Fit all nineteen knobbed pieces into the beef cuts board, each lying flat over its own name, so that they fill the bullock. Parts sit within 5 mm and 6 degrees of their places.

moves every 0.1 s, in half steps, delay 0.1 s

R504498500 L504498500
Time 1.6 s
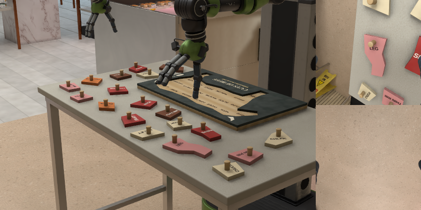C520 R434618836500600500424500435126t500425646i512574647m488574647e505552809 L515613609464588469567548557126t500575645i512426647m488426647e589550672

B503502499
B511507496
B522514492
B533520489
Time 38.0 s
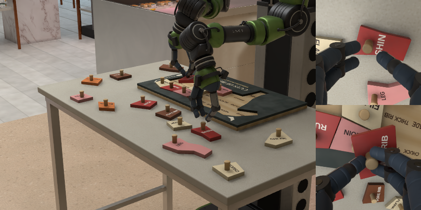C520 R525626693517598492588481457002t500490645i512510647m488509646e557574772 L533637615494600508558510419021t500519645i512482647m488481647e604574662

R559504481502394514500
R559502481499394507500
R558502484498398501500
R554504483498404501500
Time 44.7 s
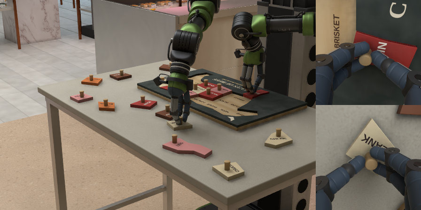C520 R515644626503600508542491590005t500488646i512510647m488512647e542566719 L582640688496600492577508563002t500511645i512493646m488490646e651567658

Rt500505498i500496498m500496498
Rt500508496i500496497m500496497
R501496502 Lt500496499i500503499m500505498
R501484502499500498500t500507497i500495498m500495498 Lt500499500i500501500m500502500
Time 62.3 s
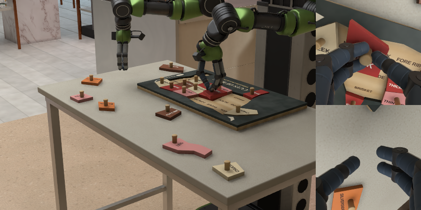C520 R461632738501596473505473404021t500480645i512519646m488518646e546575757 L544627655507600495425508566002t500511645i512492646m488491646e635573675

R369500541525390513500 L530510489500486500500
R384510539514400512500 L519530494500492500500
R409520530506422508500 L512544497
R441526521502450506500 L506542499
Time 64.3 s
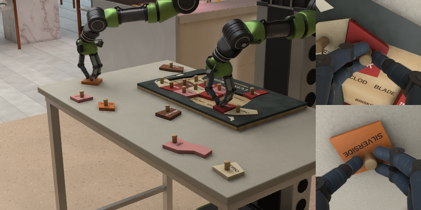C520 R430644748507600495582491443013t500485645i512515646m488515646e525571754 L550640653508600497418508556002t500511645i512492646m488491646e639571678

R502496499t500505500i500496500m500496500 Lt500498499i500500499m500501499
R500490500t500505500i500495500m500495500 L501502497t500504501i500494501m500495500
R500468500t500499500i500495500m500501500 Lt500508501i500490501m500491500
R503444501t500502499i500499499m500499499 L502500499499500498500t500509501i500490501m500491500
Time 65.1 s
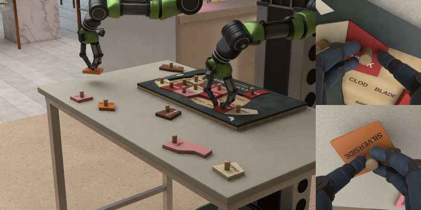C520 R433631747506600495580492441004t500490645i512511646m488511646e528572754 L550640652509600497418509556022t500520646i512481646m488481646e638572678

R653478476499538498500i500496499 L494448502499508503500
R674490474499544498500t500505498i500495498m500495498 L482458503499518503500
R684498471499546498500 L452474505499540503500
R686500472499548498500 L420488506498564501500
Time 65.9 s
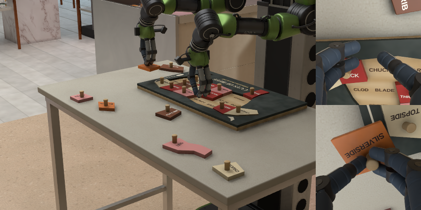C520 R492627737502600492540491409002t500491645i512510646m488511646e570573768 L529631654504600491463510592022t500520645i512481646m488481646e619575669

R633524485501534497500 L387506511500594500500
R592542491501524497500 L407514512500578500500
R550546496 L438524507503552501500
R523538497 L467526503503530501500
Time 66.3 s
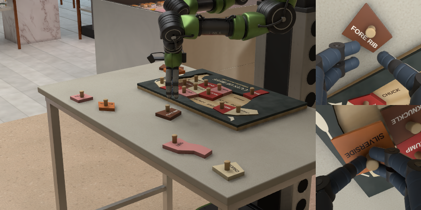C520 R513632734501600492522492403002t500491645i512510646m488511646e576568783 L509633656499600490517510598022t500520645i512481646m488481646e593572663

R508522499 L489520500
hold
hold
L503498501
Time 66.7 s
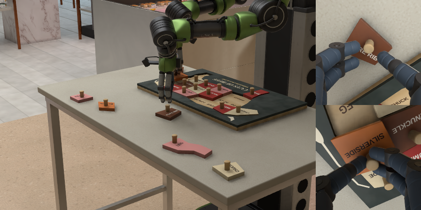C520 R515636734502600492521492403002t500491645i512510646m488511646e576568784 L506636656498600491526509596022t500520645i512481646m488481646e587570662

hold
hold
hold
hold
R502498499 L502500499
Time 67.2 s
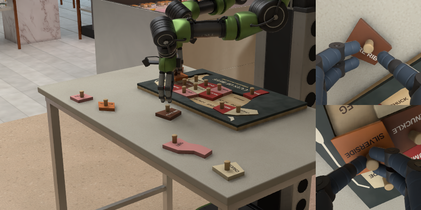C520 R515636734502600492521492403002t500491645i512510646m488511646e576568784 L506636656498600491525509596022t500520645i512481646m488481646e587570662

hold
hold
R500500500
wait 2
R504502500503502501500 L503512501
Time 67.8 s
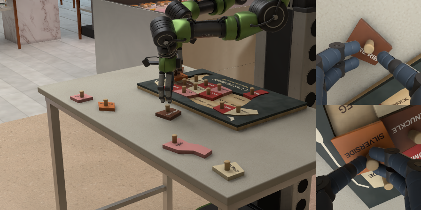C520 R514636734502600492521492403002t500491645i512510646m488511646e576568784 L506636656498600491525509596022t500520645i512481646m488481646e587570662

R506504499505504502500 L503526501
R504506498505504502500 L503536501
R502508499 L502534499498500501500t500496500i500504500m500504500
R502512499 L502526499t500495500i500505500
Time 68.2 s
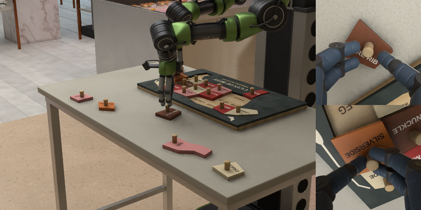C520 R515636734501600494519494402002t500491645i512510646m488511646e575568784 L506640656498600491525509596022t500520645i512481646m488481646e586570662

R503514501 L502514499t500495500m500504500
R503516501 L501506502t500495500i500505500m500504500
R503514501500498500500 Lt500495500i500505500m500504500
R502512499 Lt500495500i500505500m500504500
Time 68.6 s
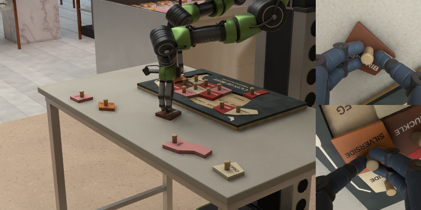C520 R515639734501600494519494402002t500491645i512509646m488511646e574569783 L506644656498600491525510596012t500515646i512486647m488485646e586570662

R502508499 Lt500495500i500505500m500505500
L502498499t500499500i500505500m500505500
Lt500499500i500501500m500501500
Lt500495498i500503499m500502499
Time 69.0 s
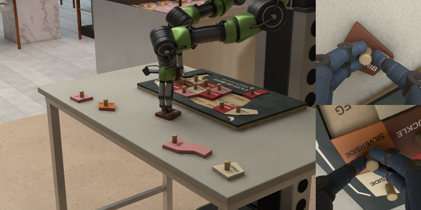C520 R515641734501600494520494402002t500491645i512509646m488511646e574569783 L506644656498600491525510596005t500511646i512490647m488489647e586570662

Lt500491496i500505497m500504497
hold
Rt500503499i500498500m500496499 L503496501i500506498m500506498
R501500502496500500500t500501500i500499500m500499500 L503484501i500505498
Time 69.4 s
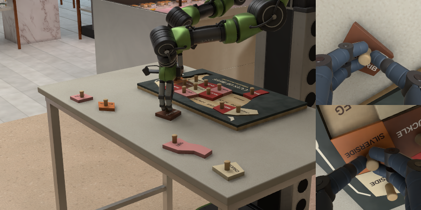C520 R515641734501600494520494402002t500491645i512509646m488511646e574569783 L506644656498600491525510596002t500510645i512491647m488489646e586570662

R501500502493500499500t500499500i500501500m500501500 L503468501502500499500t500494498
Rt500498500i500502500m500502500 L502446499
Rt500496500i500504500m500503500 L503430501
R502498499t500495500i500505500m500504500 L505426502500496500500
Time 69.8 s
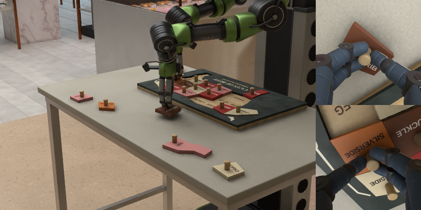C520 R515641734501600491520491402005t500490645i512510646m488512646e576568783 L506639656498600491525509596002t500510645i512491647m488489647e586570662

R503492501t500493500i500508500m500507500 L507434506500492500500
R503470501t500494500i500506500 L513456510500482500500
R500452500m500502500 L518476516500474500500
R489448494 L530492524500460500500
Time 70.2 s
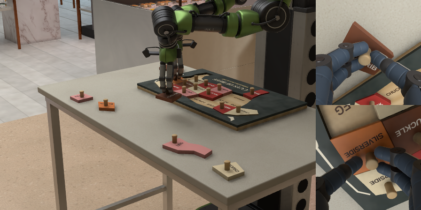C520 R515639734501600491520491402017t500483645i512517646m488518646e576568784 L507628657498600491521509597002t500510645i512491646m488489647e589571662

R472458486m500499500 L538498532500448500500
R435476469500502500500 L545500539500432500500
R398490455500504500500t500499500 L549500544500422500500
R364496441500506500500 L556500550500416500500
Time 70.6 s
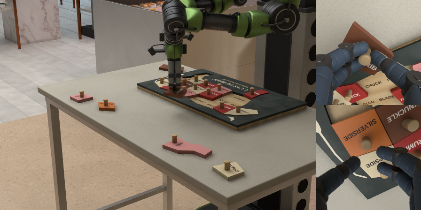C520 R510632732501600491520491402020t500481645i512519646m488518646e574570780 L513627662501600491491509599002t500510645i512491646m488489647e599573665

R345498434500506500500 L557500552500414500500
R337498429500506500500 L556500550500416500500
R337498429500506500500 L553498547503422501500
R337496430501506502500 L546498541501432502500
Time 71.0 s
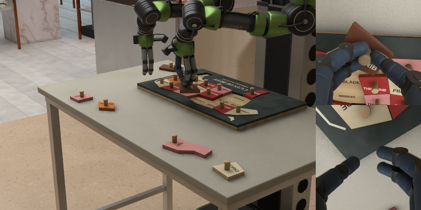C520 R484632720502600491516491402021t500480645i512519646m488518646e554575760 L522627671506600492443510581002t500510645i512491646m488489647e615575668

R337496430501506502500 L539498535501442502500
R337496429 L531502526500456500500
R340498431499506503500 L521506519500468500500
R355506436 L514524512500480500500
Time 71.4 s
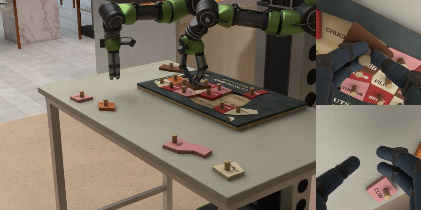C520 R454632708502600491513491401021t500480645i512519646m488518646e527570742 L529627677507600495417509555002t500510645i512491646m488489647e626574668

R379516445499504503500 L509540507
R420524465500504500500 L508544503500496500500
R457526481 L505534502
R487518495 L503520501m500507497
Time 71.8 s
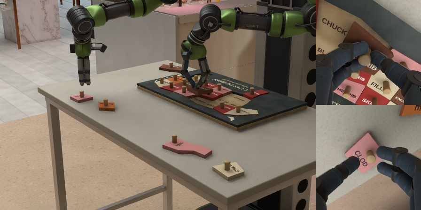C520 R431634698502600491510491401021t500480645i512519646m488518646e504556729 L531633678508600496412509547002t500510645i512491646m488489647e629574667

R499508498499500503500
hold
hold
hold
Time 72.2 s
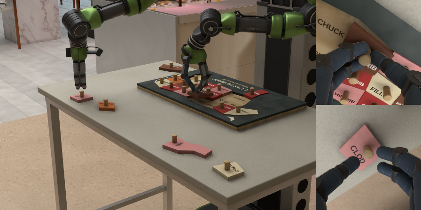C520 R429637697501600491510491401021t500480645i512519646m488518646e500553727 L531635678508600496412509547002t500510645i512491646m488489646e629574667

hold
R503512501 L502504499504504498500
R501524502 L503510501507508497500
R501532502 L503516501508508499500
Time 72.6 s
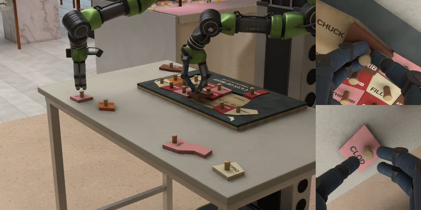C520 R429638697501600491510491401021t500480645i512519646m488518646e500553727 L531636678508600497413509548002t500510645i512491646m488489646e628574668

R501532502t500503500i500497500m500497500 L500518500
R503524501t500504500i500496500m500496500 L500518500
R503514501m500496500 L499514503
Rt500504500i500496500m500496500 L500510504
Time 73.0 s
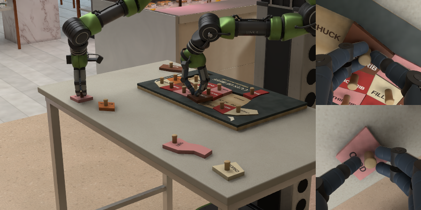C520 R428643697501600491510491401016t500483645i512516646m488516646e497549725 L531639678509600499414508551002t500510645i512491646m488489646e627574668

Rt500504500i500496500m500496500 L500508504t500495498i500503499m500505498
R503494501t500504500i500496500m500496500 L501504502t500498500i500501500m500502500
R503488501t500504500i500496500m500496500 Lt500501500i500499500m500499500
R503468501t500504500i500496500m500496500 L502500499499500498500t500502500i500498500m500498500
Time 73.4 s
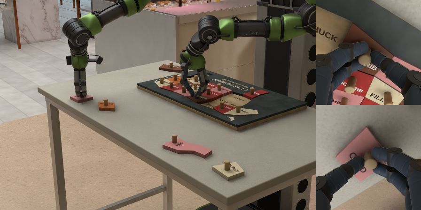C520 R428644697501600491510491401007t500487645i512512646m488512646e496548725 L530640679509600499414508551003t500510646i512491647m488489647e627574668

R504444500498500501500t500499500i500496500m500495500 Lt500504500i500497500m500497500
R509422501488502498500i500501500m500495500 L503498501t500505500i500495500m500496500
R522414499477506497500m500497500 L503492501t500508500i500490500m500492500
R552426495466514497500t500506498i500498499m500499499 L503470501i500492500m500492500
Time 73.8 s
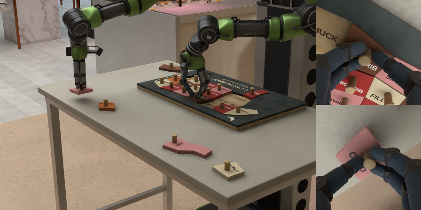C520 R429634697501599487509487401006t500486646i512511647m488508647e501554728 L531640679510600499414509551011t500514646i512487647m488485647e626574668

R586446487461524499500t500510497i500494498m500498498 L502452499498500501500i500495500m500497500
R619466479461534501500 L504448489i500499500
R642480470464542502500t500506498m500496498 L505458472496500502500
R655488466470546502500 L509476431496502502500
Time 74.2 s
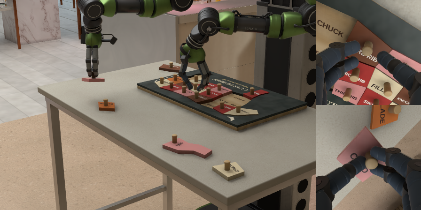C520 R444625694496594466494465406002t500490645i512511647m488508646e517566738 L531633678509600498414509551022t500520646i512481647m488481647e627574668

R659494465477548501500 L513488392496502502500
R659496465484548503500i500493498 L514498361496502502500
R657498465486546504500 L516500345496502502500
R657498465488546503500 L517500336
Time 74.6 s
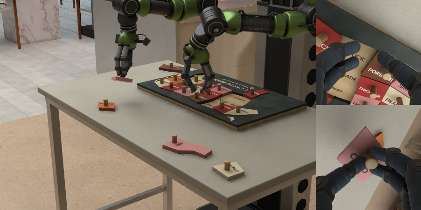C520 R471623687482588457469453417002t500490645i512511647m488508646e540574749 L532631659508600497415509551021t500520646i512481647m488481647e628574670

R657498465490546502500 L516500334498504501500
R656500464496548500500 L516498334
R656502464500548496500 L516500334
R656502464504548494500 L518500334497502499500
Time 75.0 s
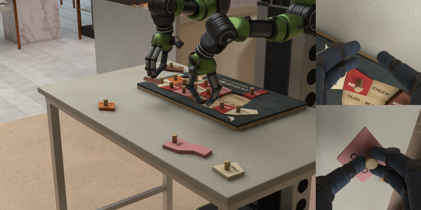C520 R498623680468586460448449431002t500490645i512511647m488508646e554575761 L535631629507600496415508553021t500520646i512481647m488481647e619575670

R656504464505546491500 L518500334
R656504464505546491500 L518498334497504499500
R656504464506548489500 L518498334
R655504462507548486500 L519498335
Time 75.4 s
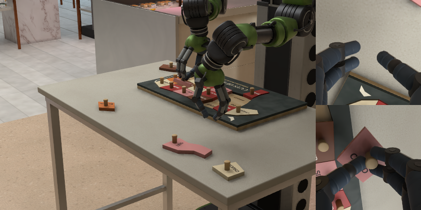C520 R525623674462588473429453448002t500490645i512511647m488508646e554575764 L538632600507600496416509554021t500520646i512481647m488481647e607574659

R654508462508546479500 L519498335498502501500
R645510464511544474500 L517496336
R632516467512540467500 L516498339498504501500
R599536477512532458500 L514506355
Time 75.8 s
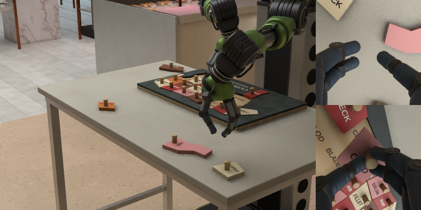C520 R551625667467594488412465468002t500490645i512511647m488507646e552575756 L541632570507600496417508555021t500520646i512481647m488481647e597568639

R564554486513522453500 L513514377
R530556494510512463500 L509522420
R513542499504504479500i500493496m500498499 L506524458
R503524503 L503518488
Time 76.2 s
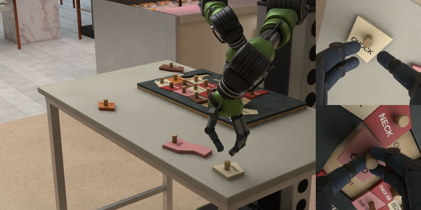C520 R562633664489599498403489478002t500490645i512511647m488507646e552574749 L542635549507600496418508556021t500520646i512481647m488481647e591556618

hold
R502502504499500498500t500502499i500494498m500499500
L502498504499500498500
Rt500503499
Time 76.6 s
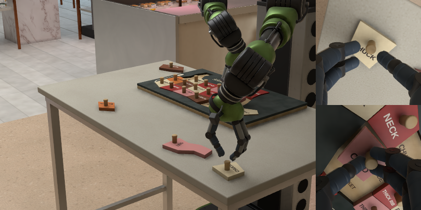C520 R563635665491600498403491478003t500489645i512511646m488508646e552574749 L543637548507600495418509556021t500520646i512481647m488481647e590554615

Ri500495498
hold
hold
L500496504
R501498506 L501496506
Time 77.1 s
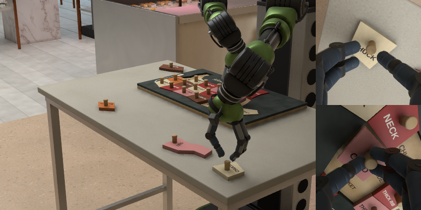C520 R563636665491600498403491478003t500489645i512510646m488508646e552574748 L543637548508600495418509556021t500520646i512481647m488481647e590554615

hold
L500496504
hold
hold
R500504500501508497500 L499510503
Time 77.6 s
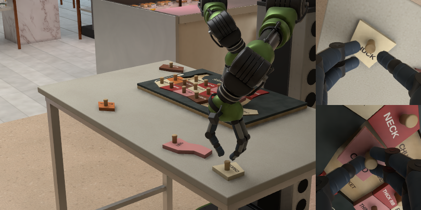C520 R563635665491600498403491478003t500489645i512510646m488508646e552574749 L543637548508600495418509556021t500520646i512481647m488481647e590554616

R497508499503516497500 L497524503
R497514499503516497500 L497534503
R497516499 L497532503499500503500t500495500i500505500m500505500
R499516498 L500522504m500506500
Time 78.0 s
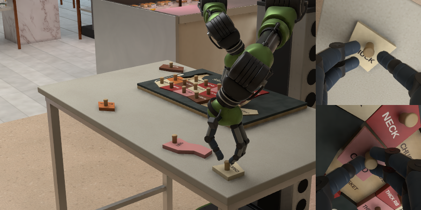C520 R562637665493600500401493484003t500489645i512510646m488508646e552574748 L542640548508600495418509556021t500520646i512481647m488481647e589552614

R501514497 L502512504t500495500i500505500
R502510499 Lt500495500i500506500m500506500
R502506499t500503500i500496499m500499500 Lt500495500i500505500m500506500
R500504500t500501500i500499500m500499500 L502496504t500495500i500506500m500506500
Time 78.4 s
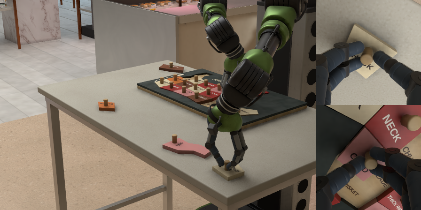C520 R562640664493600500401493486003t500489645i512510646m488508646e552574747 L542644549507600495418508556010t500514646i512487647m488487647e588551612

Rt500499500i500501500m500501500 L501488502t500499500i500506500m500501500
R501502502499500503500t500498500i500502500m500502500 L501466502i500506499m500501499
R501500502498500505500t500496500i500503500m500504500 L502442504t500495498i500502499m500504498
R502498504t500495500i500505500m500505500 L502426504t500491497i500503498m500507498
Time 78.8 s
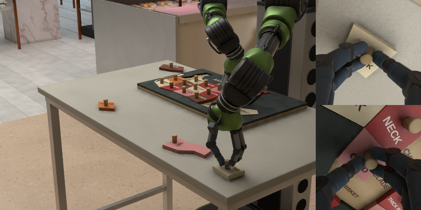C520 R562640664493600500401493486005t500488646i512512647m488508646e552574747 L542642548507600495418508556005t500513646i512492648m488489648e589552613

R502490504t500494500i500507500m500510500 L502422506t500492497i500502498m500506498
R502470504i500505500 L502436514i500504498m500506498
R499452503m500506500 L500456530t500494497m500507497
R488450503500496504500 L498480571502496499500t500494497
